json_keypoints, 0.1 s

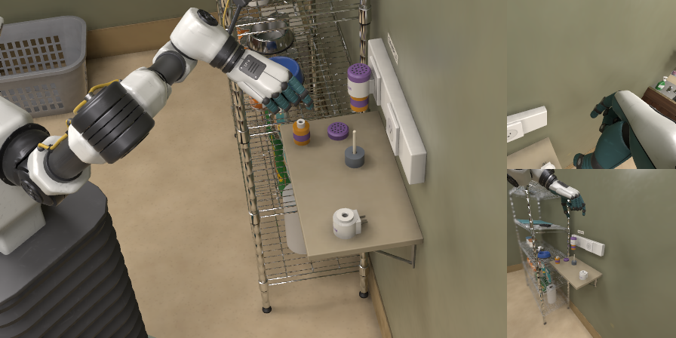R 395 -456 429, 40 -22 -89, -10 -98 20, 42, tips 15 7 124, 16 84 125, 6 43 74, -10 41 67, -22 39 60. Base. Camera -526 -1239 1457, 50 50 -70, 63 -77 -9
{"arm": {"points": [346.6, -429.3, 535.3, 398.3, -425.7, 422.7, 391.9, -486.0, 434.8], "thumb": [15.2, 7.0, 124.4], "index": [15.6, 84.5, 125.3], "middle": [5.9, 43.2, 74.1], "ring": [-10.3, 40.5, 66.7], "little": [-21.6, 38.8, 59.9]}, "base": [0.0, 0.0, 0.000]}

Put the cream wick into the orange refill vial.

{"arm": {"points": [362.1, -456.6, 530.2, 392.7, -446.7, 412.3, 399.2, -491.9, 419.3], "thumb": [15.2, 19.0, 124.4], "index": [15.6, 72.5, 125.3], "middle": [5.8, 43.2, 74.0], "ring": [-10.4, 40.6, 66.5], "little": [-21.5, 38.9, 59.4]}, "base": [0.1, -0.2, 0.000]}
